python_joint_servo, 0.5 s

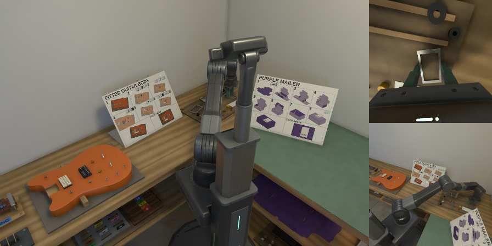R joints 34 70 31 0 79 -69, 629 -465 881, 0 0 -100, 57 -82 0, 49. Torso joints 453. Base. Camera -783 451 1869, 75 -31 -59, -40 -91 -4
arm.servo_j([0.596, 1.224, 0.546, -0.002, 1.372, -1.201])
arm.gripper.move(0.049)
torso.move(0.453)
base.move(0.000, 0.000, 0.000)

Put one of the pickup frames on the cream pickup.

arm.servo_j([0.595, 1.182, 0.512, -0.002, 1.449, -1.201])
arm.gripper.move(0.039)
